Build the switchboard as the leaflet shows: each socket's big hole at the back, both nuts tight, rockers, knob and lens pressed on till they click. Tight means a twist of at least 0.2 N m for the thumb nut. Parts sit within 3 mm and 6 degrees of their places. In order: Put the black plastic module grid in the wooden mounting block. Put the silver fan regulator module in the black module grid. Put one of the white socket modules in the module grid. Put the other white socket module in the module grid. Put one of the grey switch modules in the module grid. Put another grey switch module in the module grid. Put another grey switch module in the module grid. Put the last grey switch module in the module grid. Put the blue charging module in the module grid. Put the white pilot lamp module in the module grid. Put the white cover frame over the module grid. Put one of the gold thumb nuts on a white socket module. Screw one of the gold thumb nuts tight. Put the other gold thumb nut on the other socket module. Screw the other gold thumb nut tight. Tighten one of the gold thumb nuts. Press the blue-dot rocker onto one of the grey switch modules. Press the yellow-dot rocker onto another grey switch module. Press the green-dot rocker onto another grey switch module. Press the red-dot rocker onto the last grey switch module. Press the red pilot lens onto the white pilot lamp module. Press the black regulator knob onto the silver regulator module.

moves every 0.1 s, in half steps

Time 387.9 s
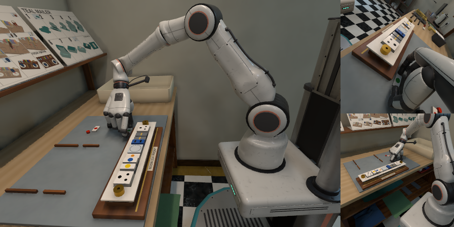C526 R444605422500600500499500400020t524538654i524597656m509562595r486558585l470558577e523500411

R502496501m500501496l500501497
R502492501r500501498l500501497
R503486500t501503499m500501498r499502498
R503480500
R501472498
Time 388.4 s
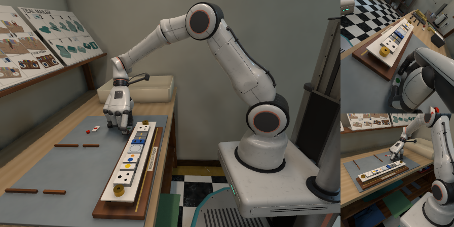C526 R444601422500600500499500400021t524538654i524597656m509563591r486559582l469559574e524499411

R501466498
R501458498
R503450500500502500500
R507444495500510500500
R509444489500518500500
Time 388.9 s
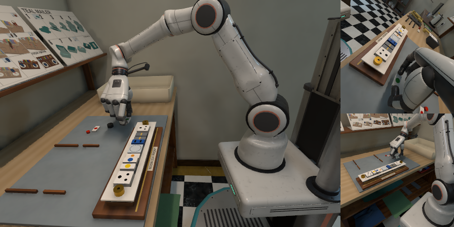C526 R445589422500600500494500400021t524538654i524597656m509563591r486559582l469559574e528496409

R514460483498528499500
R518476481498534499500
R518486481500536500500
R516492480502536501500
R517496478499536502500
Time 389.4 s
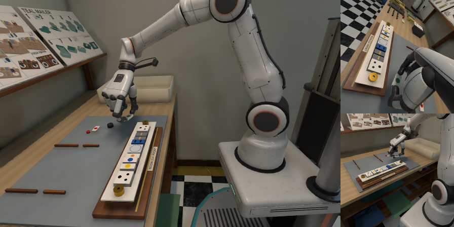C526 R449584416501600500463501407021t524538654i524597656m509563591r486559582l469559574e540488403

R519498479499536502500
R519498479500536503500
R517498478500536503500
R517498478502536501500
R518498481502536501500
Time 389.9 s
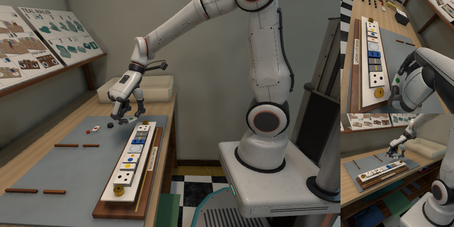C526 R453584411501600500433501426020t524538654i524597656m509563591r486559582l469559574e554483395

R518496481502536501500
R517498478499536502500
R517498478499536502500
R516498480502536501500
R516498480502536501500
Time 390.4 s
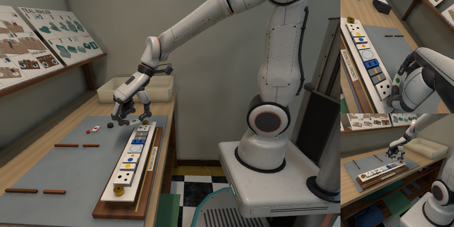C526 R457584405501600500411500454020t524538654i524597656m509563591r486559582l469559574e569481386

R517498478502536501500
R516498480502536501500
R516498480502536501500
R516498480500536500500
R517498478500536500500
